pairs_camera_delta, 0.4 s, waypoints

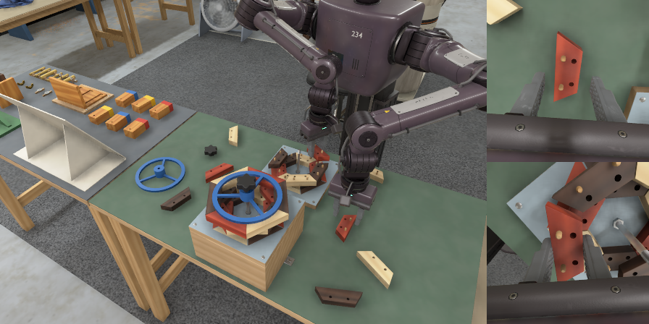R 239 -37 1159, 5 75 66, -88 35 -33, 32. L 287 149 975, 5 75 65, -84 -32 44, 52. Base. Camera 822, -5 -75 -65

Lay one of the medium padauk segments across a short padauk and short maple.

R: position x=+1 y=+4 z=+1 grip=-31 | L: position x=+0 y=+0 z=+0
